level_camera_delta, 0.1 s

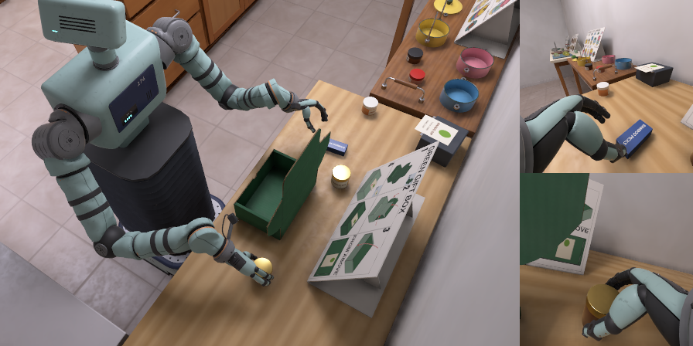R -41 1087 399, 48 86 18, 56 -14 -82, 63, tips 13 2 105, 18 77 105, 4 77 105. L 147 1037 864, 45 78 -44, -66 -5 -75, 49, tips 13 -9 105, 18 -70 106, 4 -71 105. Base. Camera 1130, -4 84 55, 100 4 0

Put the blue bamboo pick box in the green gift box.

R500501500500500500492t500504500i500496500m500495500 L503508497505484503501t500502500i500501500m500500500 B500500500
